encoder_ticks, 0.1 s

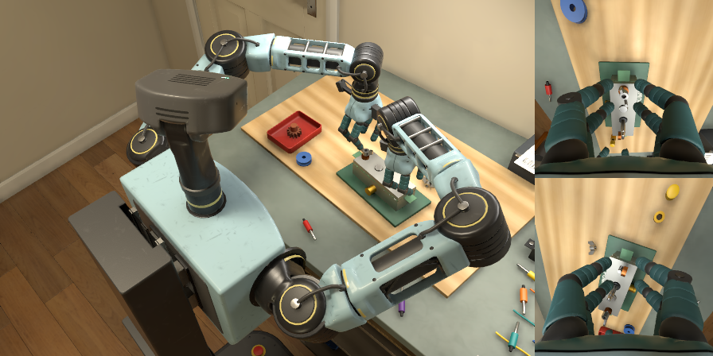R joints 117 28 -111 100 -81 75 57, 504 -85 133, 23 -3 -97, -95 -20 -22, 30, tips 19 -23 131, 19 23 131, -19 23 131, -19 -23 131. L joints 107 21 -103 77 -73 87 50, 531 81 135, 0 0 -100, 100 -8 0, 27, tips 19 21 131, 19 -22 131, -19 -22 131, -19 22 131. Torso joints 661. Base. Camera -168 -531 1033, 37 56 -75, 77 -63 -9
3379,2365,784,3185,1127,2907,2695,30,19,-23,131,19,23,131,-19,23,131,-19,-23,131,3267,2291,880,2929,1213,3043,2612,27,19,21,131,19,-22,131,-19,-22,131,-19,22,131,661,0,0,2048

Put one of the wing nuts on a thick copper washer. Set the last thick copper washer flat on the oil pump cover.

3403,2380,768,3275,1037,2874,2679,30,19,-23,131,19,23,131,-19,23,131,-19,-23,131,3268,2291,880,2929,1212,3043,2612,27,19,21,131,19,-21,131,-19,-21,131,-19,21,131,661,0,0,2048
